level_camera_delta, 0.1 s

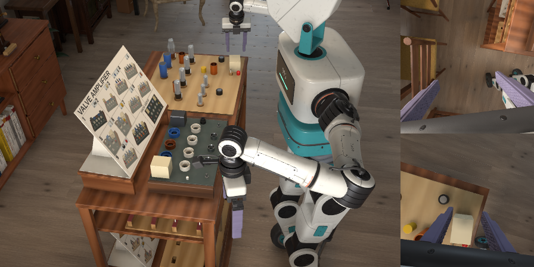R 123 1140 1950, 1 98 20, 100 0 -3, 64. L 45 985 817, 0 100 0, -13 0 99, 128. Base. Camera 1233, -3 65 76, 100 4 0

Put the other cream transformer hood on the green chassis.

R495494478494500500500 L500500500 B500500500
